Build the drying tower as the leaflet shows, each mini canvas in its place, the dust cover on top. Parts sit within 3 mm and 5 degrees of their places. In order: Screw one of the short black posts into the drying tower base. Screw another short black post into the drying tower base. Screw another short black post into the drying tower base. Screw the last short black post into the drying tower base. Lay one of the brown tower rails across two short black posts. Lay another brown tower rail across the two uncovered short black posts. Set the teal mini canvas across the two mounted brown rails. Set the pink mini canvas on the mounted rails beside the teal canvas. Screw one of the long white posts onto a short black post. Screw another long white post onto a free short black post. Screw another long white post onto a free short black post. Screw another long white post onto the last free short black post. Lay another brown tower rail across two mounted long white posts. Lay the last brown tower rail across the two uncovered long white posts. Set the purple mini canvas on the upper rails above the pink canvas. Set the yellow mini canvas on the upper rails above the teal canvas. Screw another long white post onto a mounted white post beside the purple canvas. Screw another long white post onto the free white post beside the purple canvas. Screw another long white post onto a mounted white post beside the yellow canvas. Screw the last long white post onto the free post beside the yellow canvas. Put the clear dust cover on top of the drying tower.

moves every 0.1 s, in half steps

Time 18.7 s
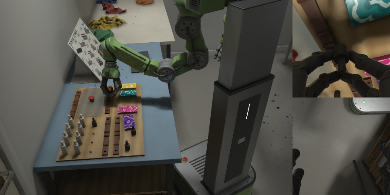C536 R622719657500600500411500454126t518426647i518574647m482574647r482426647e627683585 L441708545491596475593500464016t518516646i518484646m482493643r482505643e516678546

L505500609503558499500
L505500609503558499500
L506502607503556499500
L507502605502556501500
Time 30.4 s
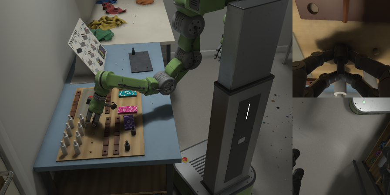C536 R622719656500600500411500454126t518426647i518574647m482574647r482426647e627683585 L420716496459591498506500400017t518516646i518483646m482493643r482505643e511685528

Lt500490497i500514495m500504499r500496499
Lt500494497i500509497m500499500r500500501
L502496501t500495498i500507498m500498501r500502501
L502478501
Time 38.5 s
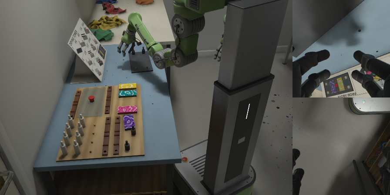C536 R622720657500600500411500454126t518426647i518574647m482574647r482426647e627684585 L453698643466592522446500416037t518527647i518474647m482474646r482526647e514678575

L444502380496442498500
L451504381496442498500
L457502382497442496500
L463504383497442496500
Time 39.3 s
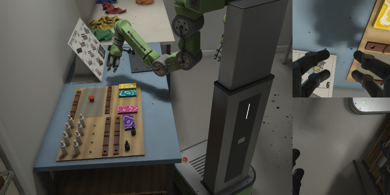C536 R622719657500600500411500454126t518426647i518574647m482574647r482426647e627684585 L436699595465593492523500403037t518527647i518474647m482474646r482526647e512679561

L487502385500442496500
L492502383500444496500
L496502383499442497500
L503502382501442498500
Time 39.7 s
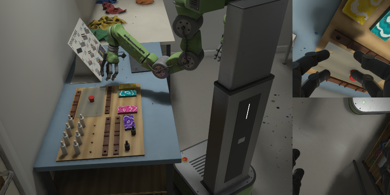C536 R622719657500600500411500454126t518426647i518574647m482574647r482426647e627684585 L434700571473594480560500420037t518527647i518474647m482474646r482526647e511679554

L508502382501442498500
L515502381501444498500
L521502382501444498500
L529502379502444496500
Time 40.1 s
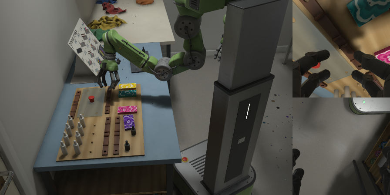C536 R622719657500600500411500454126t518426647i518574647m482574647r482426647e627684585 L437701550483595474584500446037t518527647i518474647m482474646r482526647e513677547

L535502377502444496500
L544502377503444499500
L551502376502444501500
L557502377500448500500
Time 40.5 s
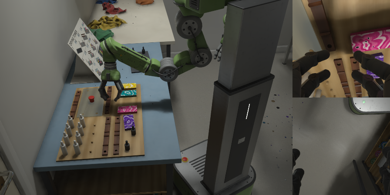C536 R622719657500600500411500454126t518426647i518574647m482574647r482426647e627684585 L446701521496596472599500488037t518527647i518474647m482474646r482526647e518674540

L562502379501450498500
L568502382503454499500
L572502386502456501500
L574502391500462500500
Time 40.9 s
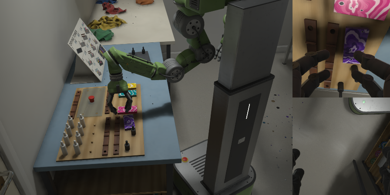C536 R622719657500600500411500454126t518426647i518574647m482574647r482426647e627684585 L459702497505597475598500521037t518527647i518474647m482474646r482526647e522673535

L572502401500468500500
L559502424498478499500
L542500449498486499500
L522500473
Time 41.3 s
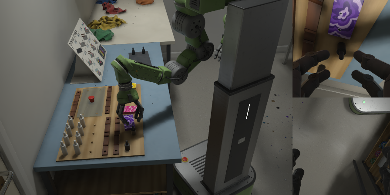C536 R622719656500600500411500454126t518426647i518574647m482574647r482426647e627684585 L472702481510597476592500538037t518527647i518474647m482474646r482526647e525674532

hold
hold
hold
L502500501500498500500
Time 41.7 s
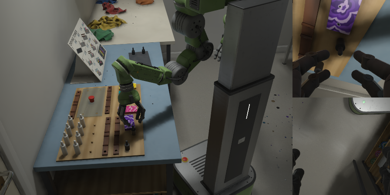C536 R622719656500600500411500454126t518426647i518574647m482574647r482426647e627684585 L472702479510597476592500539037t518527647i518474647m482474646r482526647e525674532

hold
L502506496
L502520492e499514497
L502538487e504520500
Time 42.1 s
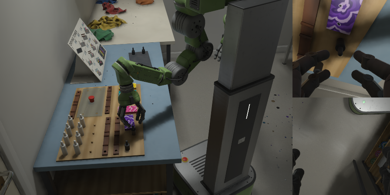C536 R622719657500600500411500454126t518426647i518574647m482574647r482426647e627684585 L473704479510597476592500540037t518527647i518474647m482474646r482526647e525675532

L503552484e508526502
L505554485e508526502
L506546487
L504530491
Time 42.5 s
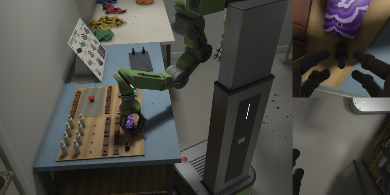C536 R622719656500600500411500454126t518426647i518574647m482574647r482426647e627684585 L473715476511597476592500540037t518527647i518474647m482474646r482526647e526680532

hold
hold
L502498501
hold
Lt500494500i500505500m500505500r500494500
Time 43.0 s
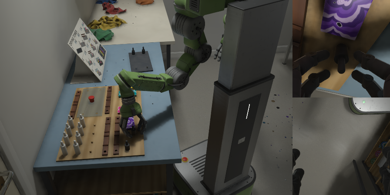C536 R622719656500600500411500454126t518426647i518574647m482574647r482426647e627684585 L474716475510597476592500540037t518527647i518474647m482474646r482526647e526682532

Lt500489500i500511500m500511500r500489500
Lt500488500i500512500m500511500r500489500
Lt500497499i500505499m500504499r500495499
Lt500494497i500509496m500508497r500491496
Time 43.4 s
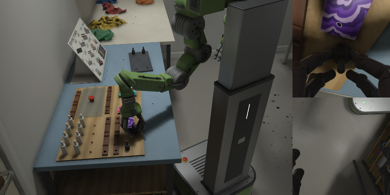C536 R622719656500600500411500454126t518426647i518574647m482574647r482426647e627684585 L474716475510597476592500540019t518517647i518482647m482484646r482516647e526682532

Lt500490496i500515494m500513495r500486494
Lt500489496i500515494m500513495r500487495
Lt500489496i500515495m500509497r500491497
Lt500489496
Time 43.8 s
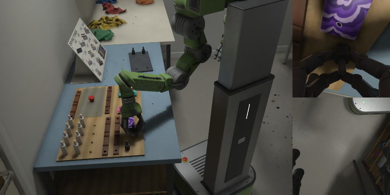C536 R622719656500600500411500454126t518426647i518574647m482574647r482426647e627684585 L474716475510597476592500540016t518516646i518484646m482493643r482505642e526682532

hold
Li500516494
hold
hold
L502500501
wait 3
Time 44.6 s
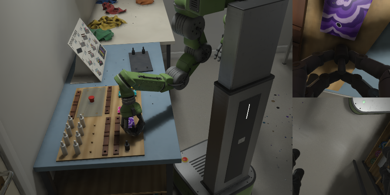C536 R622719656500600500411500454126t518426647i518574647m482574647r482426647e627684585 L474717476510597476592500540016t518516646i518484646m482493643r482505643e527682532

L502480501
L498460504500502500500
Re500502500 L484452519500508500500e495464502
L465456541500514500500
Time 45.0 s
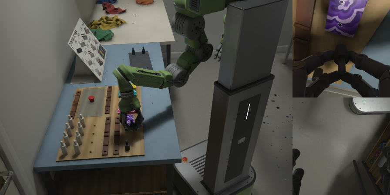C536 R622719656500600500411500454126t518426647i518574647m482574647r482426647e627684585 L471709478509597476593500536016t518516646i518484646m482493643r482505643e526678532

L443468568500526500500
L425484591500538500500
L420492606500546500500
L423496609500552500500
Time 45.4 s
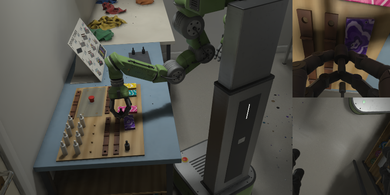C536 R622719656500600500411500454126t518426647i518574647m482574647r482426647e627684585 L458706494504596474599500514016t518516646i518484646m482493643r482505643e523675535

L432498609502556501500
L440498607502558501500
L448498604502558501500
L455498603502558501500
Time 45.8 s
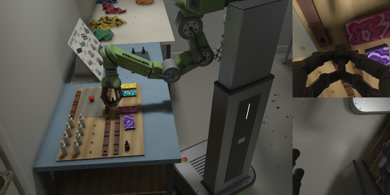C536 R622719657500600500411500454126t518426647i518574647m482574647r482426647e627684585 L444706519493596474595499470016t518516646i518484646m482493643r482505643e519675539

L462496602502558501500
L468498600502558501500
L475498599502558501500
L481498600502558501500
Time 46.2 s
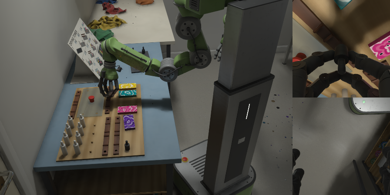C536 R622719657500600500411500454126t518426647i518574647m482574647r482426647e627684585 L437705540483596479575499434016t518516646i518484646m482493643r482505643e517676543

L488496599502556501500
L493496599502556501500
L500498598502558501500
L506498598503558499500
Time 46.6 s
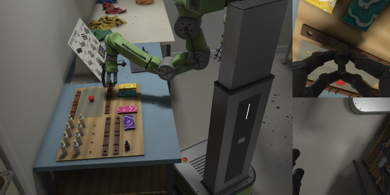C536 R622719657500600500411500454126t518426647i518574647m482574647r482426647e627684585 L435705559477596487547499412016t518516646i518484646m482493643r482505643e517677547

L512496599503558499500
L517496599502558501500
L524498598502556501500
L529498601502556501500
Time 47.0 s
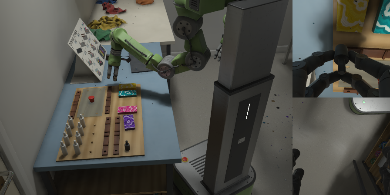C536 R622719657500600500411500454126t518426647i518574647m482574647r482426647e627684585 L439705580474597497508499400016t518516646i518484646m482493643r482505643e518677551

L536496601502558501500
L542496602503558499500
L549496606501556498500
L556498609500556500500
